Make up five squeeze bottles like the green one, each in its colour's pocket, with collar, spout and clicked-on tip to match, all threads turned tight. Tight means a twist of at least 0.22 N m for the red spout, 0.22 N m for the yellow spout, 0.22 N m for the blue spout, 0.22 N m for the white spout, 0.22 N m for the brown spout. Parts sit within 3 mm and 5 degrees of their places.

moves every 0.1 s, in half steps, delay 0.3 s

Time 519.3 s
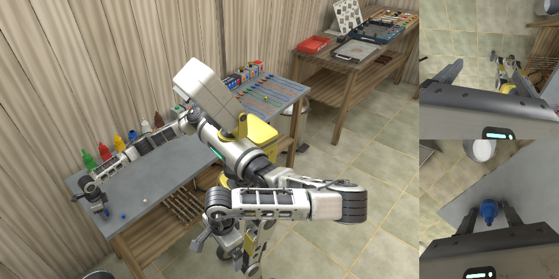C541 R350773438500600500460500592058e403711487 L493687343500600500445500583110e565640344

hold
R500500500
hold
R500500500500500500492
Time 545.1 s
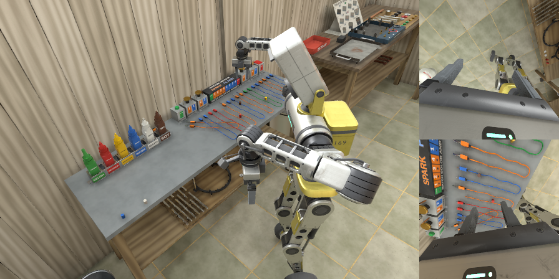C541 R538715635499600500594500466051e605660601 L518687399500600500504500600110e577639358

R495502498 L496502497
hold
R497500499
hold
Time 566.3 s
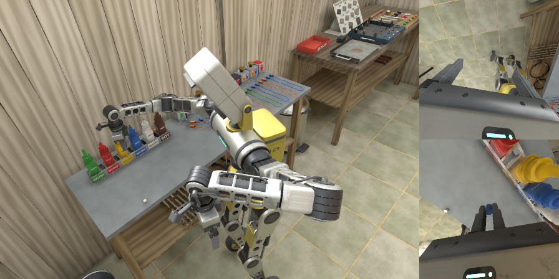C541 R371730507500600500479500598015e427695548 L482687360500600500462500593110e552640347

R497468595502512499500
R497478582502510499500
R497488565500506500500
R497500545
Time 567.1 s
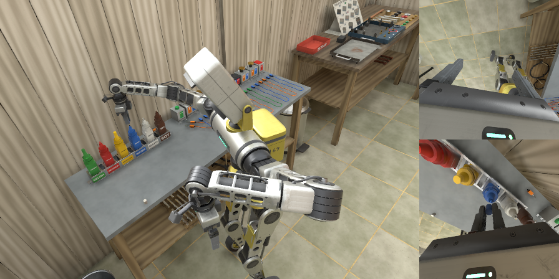C541 R370719543500600499494501600015e436688560 L482687360500600500462500593110e552640347

hold
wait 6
R499510498
R498518496
R499518498
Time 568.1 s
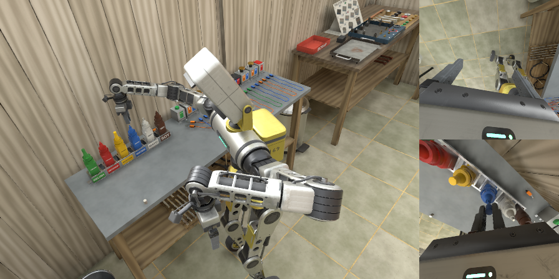C541 R370719545500600499494501600015e436688561 L482687360500600500462500593110e552640347

R502512499503502501500
R500506500
R500502500500500500500
hold
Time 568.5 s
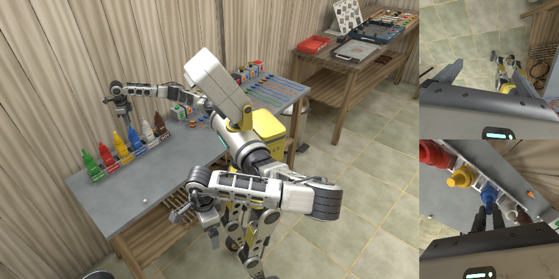C541 R369722544500600500494500600015e436689561 L482687360500600500462500593110e552640347

R500500500
hold
R500502500
R498504501
R498508501
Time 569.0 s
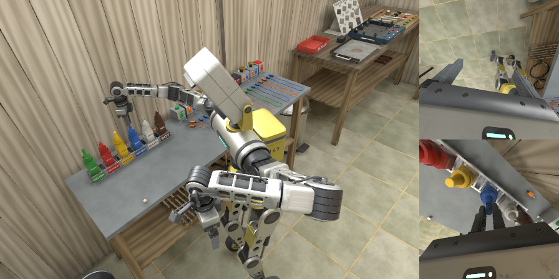C541 R370723544500600500495500600015e437689561 L482687360500600500462500593110e552640347

R500512500
R500516500
R500522500
R500530500
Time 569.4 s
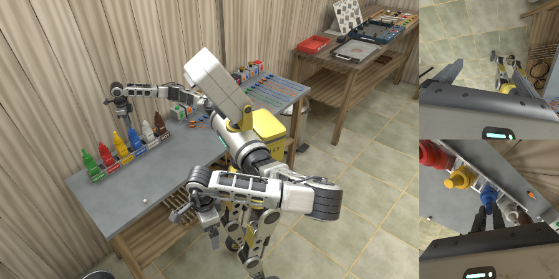C541 R369724544500600500495500600015e437689561 L482687360500600500462500593110e552640347

R500534500
R501530502
hold
hold
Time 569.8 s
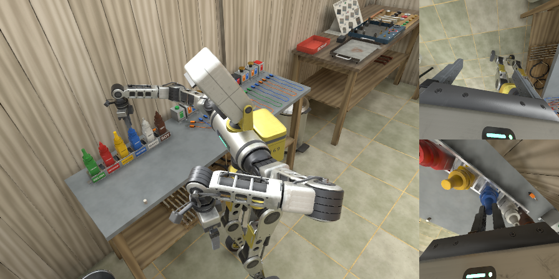C541 R369727544499600500495500600015e437690561 L482687360500600500462500593110e552640347

hold
R500514500
R500502500501500497517
R500500500501500497500
hold
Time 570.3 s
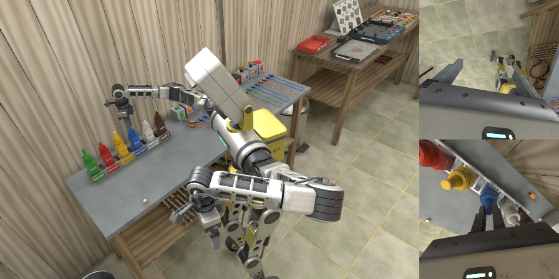C541 R369727544499600500495500600015e437690562 L482688360500600500462500593110e552640347

hold
hold
hold
R500482500500500500504
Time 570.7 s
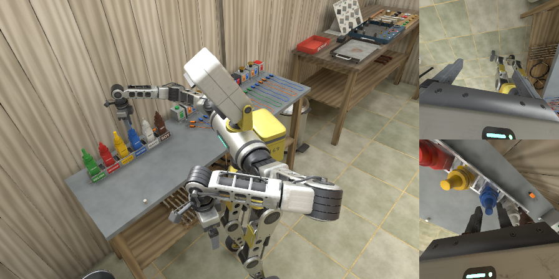C541 R369727544500600500495500600032e437690561 L482687360500600500462500593110e552640347

R503462496
R507444480500498500500
R513440457500494500500e487484489
R520474432500492500500e496484497
R527518412500488500500e500498500
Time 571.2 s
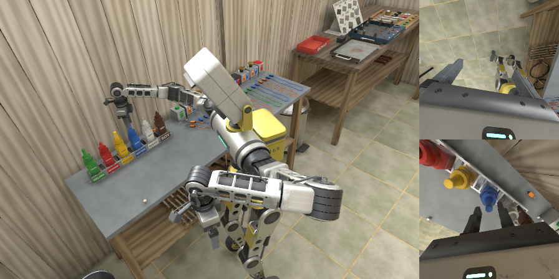C541 R369723544500600500495500600036e436689561 L482687360500600500462500593110e552640347

R529544407499488498500
R528550405499486498500
R528552405500484500500
R530550406500484500500
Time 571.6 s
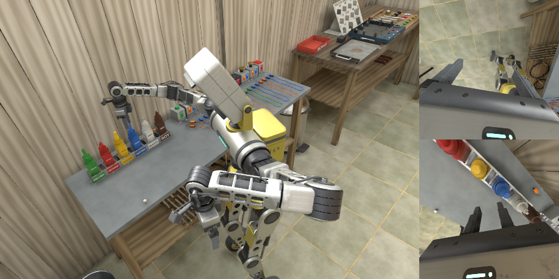C541 R373717531499600501489499599036e435687560 L482687360500600500462500593110e552640347

R529550407500484500500
R529550407497484499500
R529550407499484498500
R529548407500484500500
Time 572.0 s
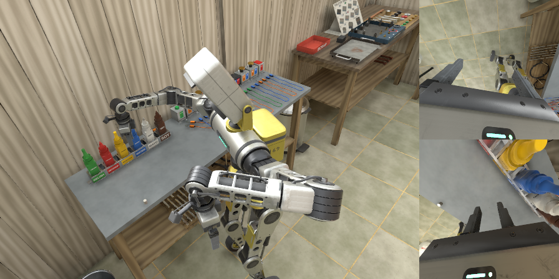C541 R380728510500600501478499598036e432692556 L482687360500600500462500593110e552640347

R529548407500484500500
R529550407498484501500
R529550407498486501500e481524444
R529550407500486500500
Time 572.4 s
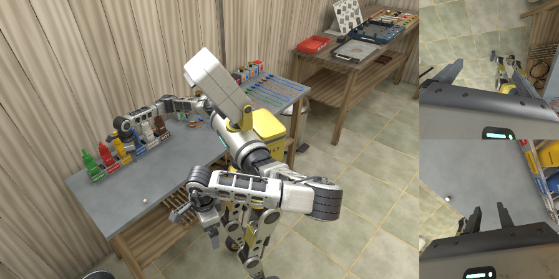C541 R387740487500600501465499594036e426701544 L482687360500600500462500593110e552640347

R525548409500486500500
R525550413500488500500
R521548431498490501500
R516546450498492501500
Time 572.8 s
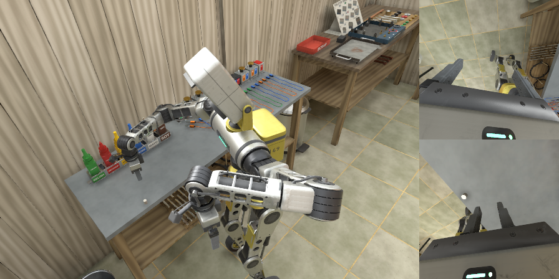C541 R393751467500600501455499589036e422706530 L482687360500600500462500593110e552640347

R510536472
R502524487
R501512497
hold
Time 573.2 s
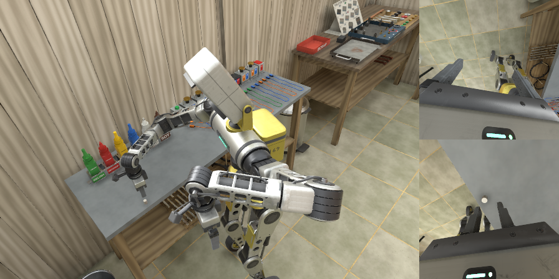C541 R396760454500600500449500586036e422711522 L482687360500600500462500593110e552640347

hold
R500500500
hold
hold
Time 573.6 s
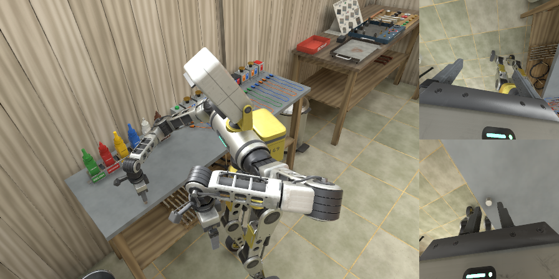C541 R397763453499600500449500586036e422712520 L482687360500600500462500593110e552640347

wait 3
R499512498
R497526499
R500538500501500497500
R500540500
R500534500
R500522500
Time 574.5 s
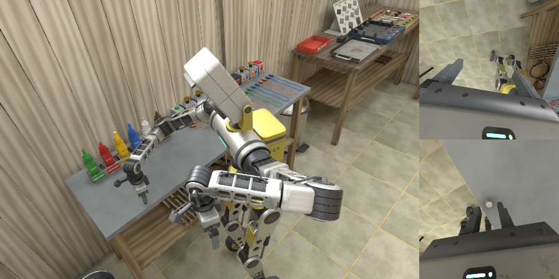C541 R397767453500600500449500586036e423714520 L482687360500600500462500593110e552640347

R500510500
hold
hold
R500500500500500500464
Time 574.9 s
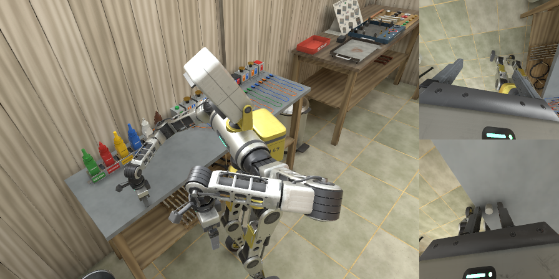C541 R397773452501600500449500586036e424716519 L482687360500600500462500593110e552640347

hold
hold
hold
hold
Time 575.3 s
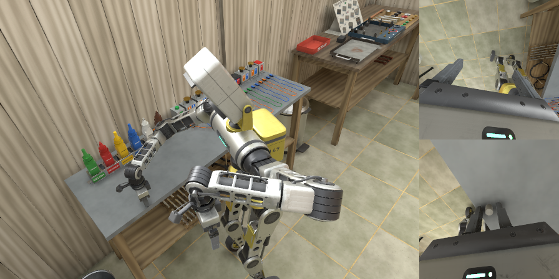C541 R397773452501600500449500586015e424716519 L482687360500600500462500593110e552640347

hold
R499484503
R499466510
R496446530500504500500
R494432551500508500500
R491432571500510500500e502466565
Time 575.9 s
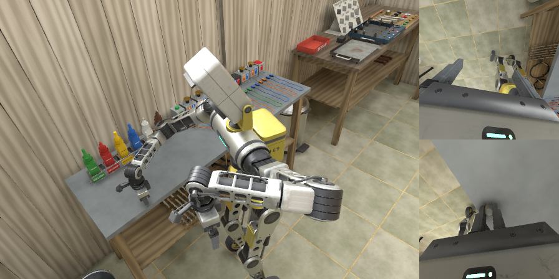C541 R397772453501600500449500586015e424716519 L482687360500600500462500593110e552640347

R491438583500512500500e507464571
R490444590500516500500e514464575
R489450593501518497500
R489456593501518497500
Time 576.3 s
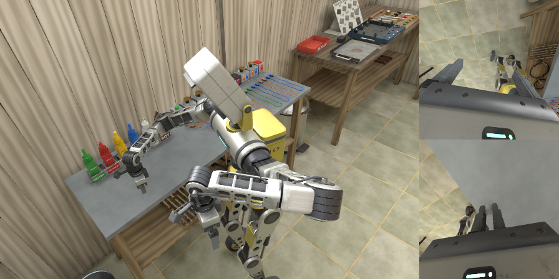C541 R395758465500600500454500589015e424708533 L482687360500600500462500593110e552640347

R489458593502518499500
R490458594500518500500
R489458595500518500500
R489458595500518500500
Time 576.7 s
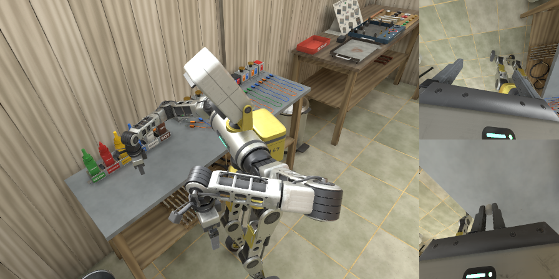C541 R393748482501600500464500593015e428703545 L482687360500600500462500593110e552640347

R489458595502520499500
R489458595502520499500
R489458595500518500500
R489458595500518500500
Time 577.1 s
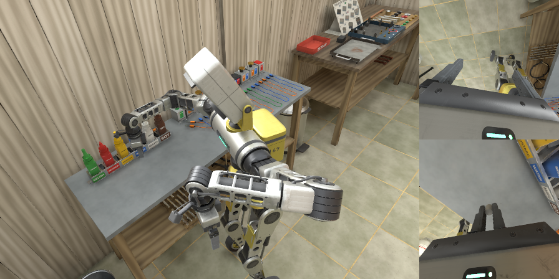C541 R391739503500600500477501597015e436695559 L482687360500600500462500593110e552640347

R489458595500518500500
R489458595503518501500
R491460596502516499500
R489464595500516500500
